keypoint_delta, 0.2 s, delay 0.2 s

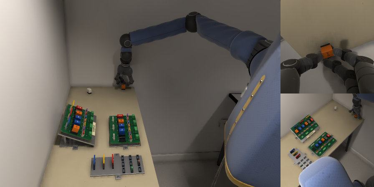R -69 704 1448, -4 95 31, -94 -14 31, 9, tips 0 -21 175, 15 22 178, -15 1 174. Base. Camera 748, 3 47 88, 100 -7 0

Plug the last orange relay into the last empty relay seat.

R500494500492499503510502497t500509497i500487496m500500500 B500500500
